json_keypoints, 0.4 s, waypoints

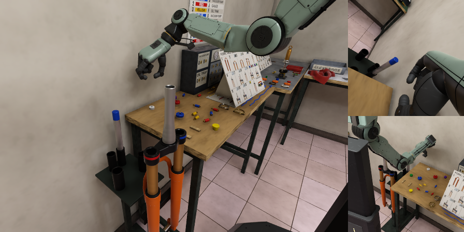R 712 -115 378, 24 -10 -97, 50 87 3, 17, tips 22 31 129, 23 82 130, 8 53 90, -13 49 80. Base. Camera 300 551 622, 35 -80 -48, -91 -42 3
{"arm": {"points": [682.8, -102.4, 493.6, 702.3, -130.8, 377.2, 720.7, -98.7, 378.3], "thumb": [22.0, 31.2, 128.8], "index": [22.8, 81.9, 130.4], "middle": [7.9, 52.7, 89.6], "ring": [-13.4, 48.6, 80.0]}, "base": [0.0, 0.0, 0.000]}

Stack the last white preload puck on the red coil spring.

{"arm": {"points": [718.8, -166.9, 491.9, 742.1, -192.9, 375.6, 755.6, -158.5, 376.5], "thumb": [22.2, 31.3, 128.1], "index": [22.6, 81.9, 130.3], "middle": [7.9, 52.7, 89.7], "ring": [-13.3, 48.6, 80.1]}}
